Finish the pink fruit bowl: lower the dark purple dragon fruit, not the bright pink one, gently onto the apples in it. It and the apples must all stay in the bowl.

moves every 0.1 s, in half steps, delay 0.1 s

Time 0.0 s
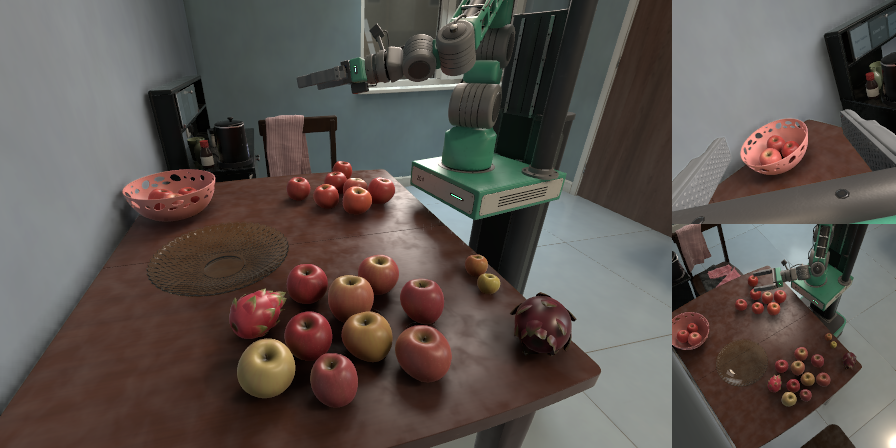C527 R482521481407520529532514594110e600463506

hold
R506504490501498497500
R513510474501494495500
R528518452503490489500
R541526431504484484500
R553532415505480481500
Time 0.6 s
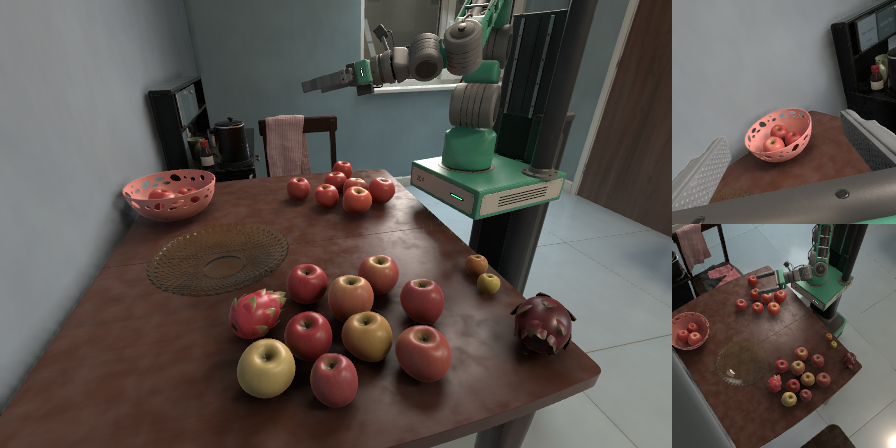C527 R487524472406526524527510596110e599463507

R560536408506478478500
R567538404506478478500
R572538404506476478500
R575538406504476479500
R577538410504476479500
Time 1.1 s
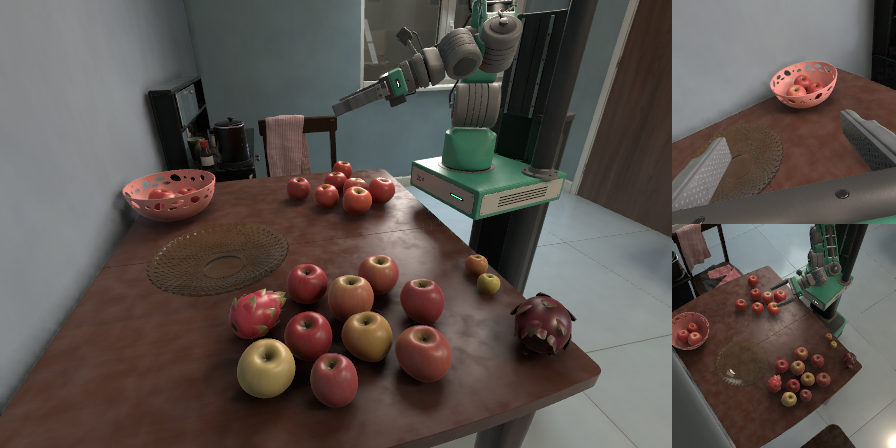C527 R504533449409541508509501600110e597463508

R578540411505474481500
R581540412505474481500
R582540414505474481500
R585540415505472481500
R586540416505470481500
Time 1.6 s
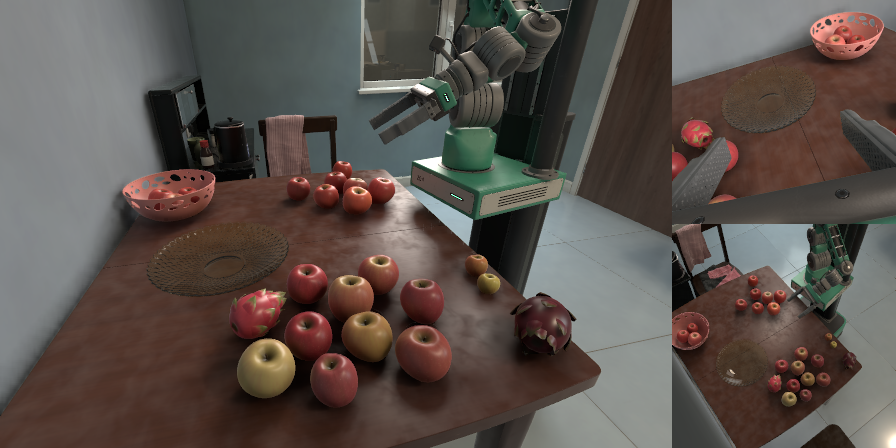C527 R525543428416554491487497599110e595463504

R587542418503470482500
R588544415503470482500
R587544418503470482500
R587544418502468483500
R590546419502466483500
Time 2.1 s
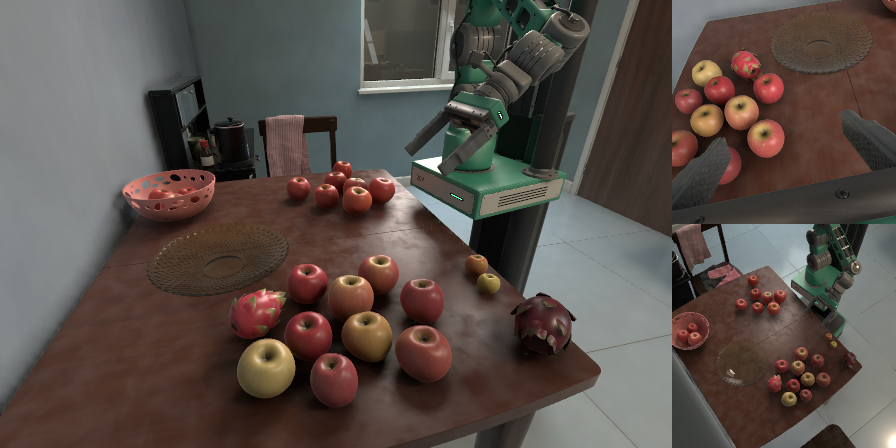C527 R544552410428565476465496594110e596463500

R589548417500466484500
R589548417500466484500
R587550418500464484500
R585552419498464485500
R583556420497464486500
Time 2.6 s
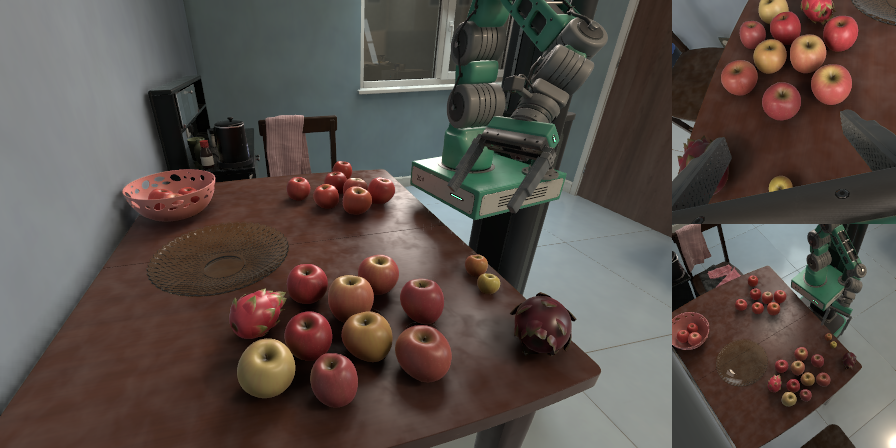C527 R566564390446573459440501580110e598463493

R582558421497462486500
R575558422498464488500
R563562429496466489500
R545558442495472491500
R523546459496478493500
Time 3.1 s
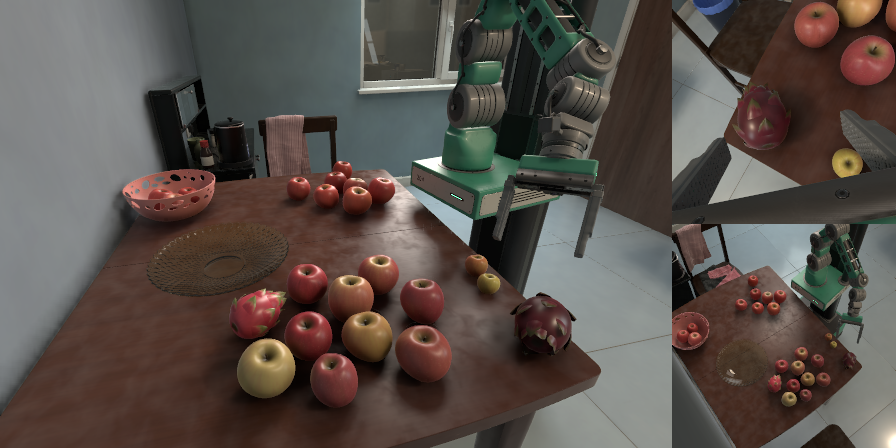C527 R584580371468576444419509558110e600467478

R509528476497486495500
R503514489
hold
hold
R497502499
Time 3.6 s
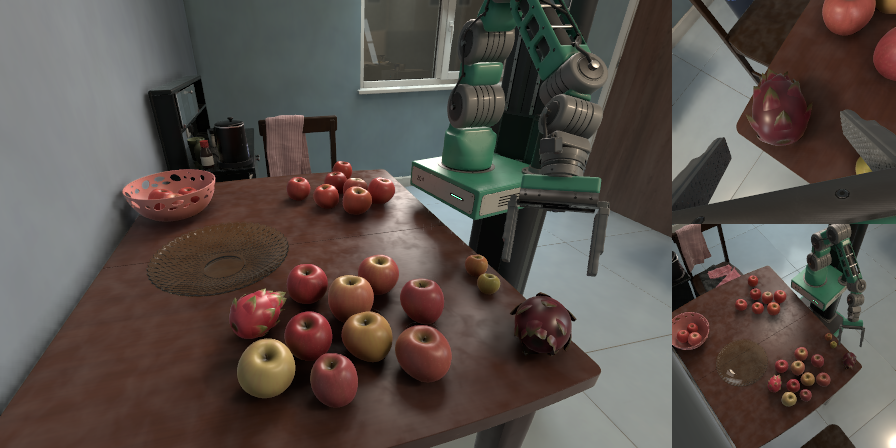C527 R586584368473576441416512553110e600468475

R497510490
R493522479500502500500
R489538465
R487548457498502501500
R484556452498502501500
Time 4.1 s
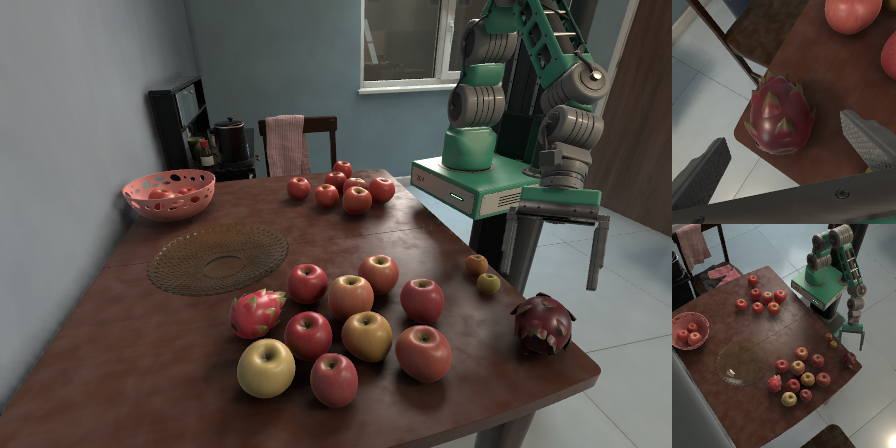C527 R584590362473576441417512554110e600473466

R482558453498502501497
R482550457
R485542465
R487532473
R489526481
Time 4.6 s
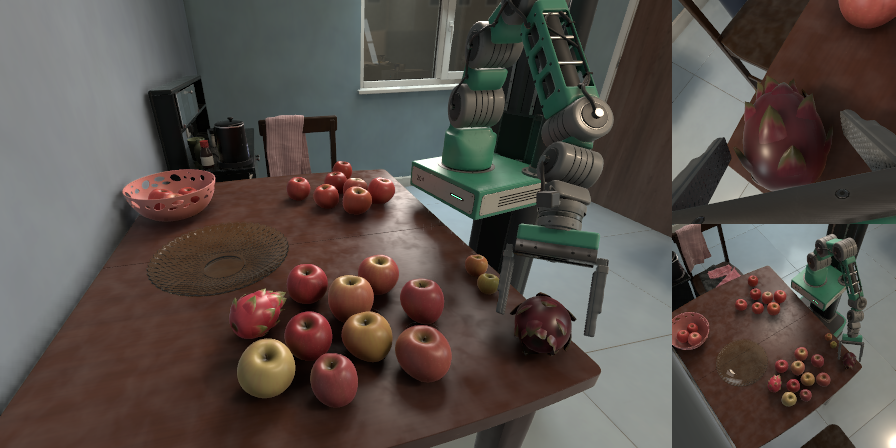C527 R580601353472576441417512555109e600480455

R494512490500500500497
R498504497
hold
R501500502499500498497
hold
